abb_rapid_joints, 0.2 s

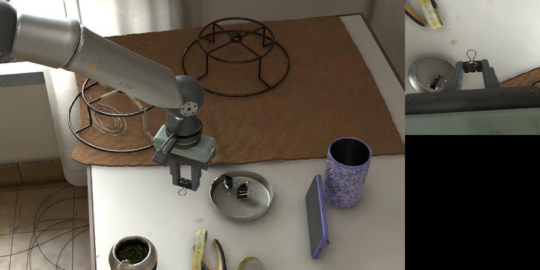R joints 16 42 21 92 -19 50 -49, 603 -19 76, 0 -1 -100, -88 48 0, 31. Torso joints 447. Camera 542 -939 1090, 7 72 -69, 99 -11 -1
MoveAbsJ [16.4,41.8,20.9,92.4,-18.7,49.6,-49.1], vmax, fine, tool0;
g_MoveTo 31.1;
Set_torso [447.1];

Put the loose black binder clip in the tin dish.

MoveAbsJ [15.4,47.4,20.6,80.1,-18.7,56.0,-51.4], vmax, fine, tool0;
g_MoveTo 21.1;
